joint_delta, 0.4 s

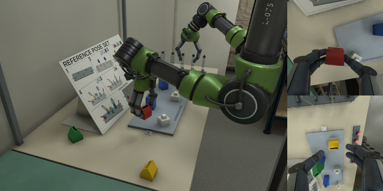R joints 40 -6 113 32 -84 139, 403 -402 138, -3 13 -99, -99 -12 1, 54, tips 0 -36 145, 12 35 146, -12 35 146. L joints -12 -5 106 39 -100 94, 409 88 97, 2 3 -100, -25 -97 -3, 34, tips 0 25 145, 12 -26 146, -12 -26 146. Torso joints 769. Base. Camera 81 751 550, 39 -79 -47, -90 -44 0

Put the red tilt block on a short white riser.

R500500500500500500501t500500500i500501500m500501500 L362502481494455423485t500483495i500513496m500514496
